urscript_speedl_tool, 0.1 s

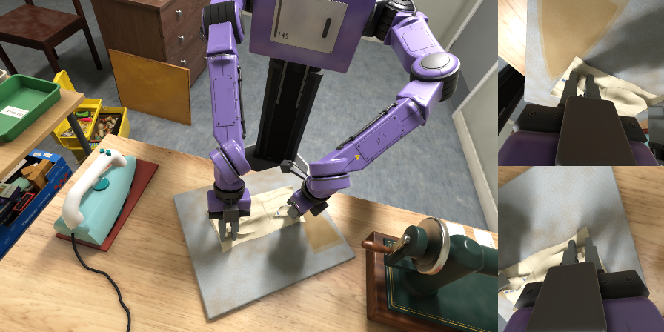R 8 654 313, 3 94 -33, -99 -2 -15, 18. L 189 661 391, -10 98 14, -78 1 -62, 18. Camera 1464, 7 77 63, 100 -9 0

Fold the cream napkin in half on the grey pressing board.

speedl(in_tool([-0.001, 0.007, -0.042, 0.00, 0.00, 0.00]), a=5) # right
rq_move(183) # right
speedl(in_tool([-0.028, 0.002, -0.047, 0.00, 0.00, 0.00]), a=5) # left
rq_move(185) # left
